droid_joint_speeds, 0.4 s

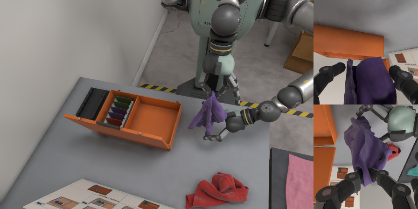R joints 140 0 -115 76 -71 34 72, 603 32 318, 35 3 -94, -7 100 1, 0, tips 0 -7 145, 23 78 145, 0 8 149, -23 78 145. L joints 102 46 -117 100 -11 22 -7, 617 35 111, 22 -84 -50, 97 26 0, 65, tips 0 44 145, 23 -101 131, 0 -38 146, -23 -102 130. Torso joints 587. Base. Camera 1040 26 896, -51 -23 -83, -29 95 -9

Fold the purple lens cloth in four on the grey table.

[0.00, 0.00, 0.00, 0.00, 0.00, 0.00, 0.00, 1.00, 0.000, 0.000, 0.000, 0.000, 0.000, 0.000, 0.000, 0.000, 0.000, 0.000, 0.000, 0.000, 0.00, 0.00, 0.00, 0.00, 0.00, 0.00, 0.00, 0.43, 0.000, 0.006, 0.000, 0.000, -0.002, -0.003, 0.000, -0.012, 0.001, 0.000, -0.002, -0.004, 0.000, 0.000, 0.000, 0.000]
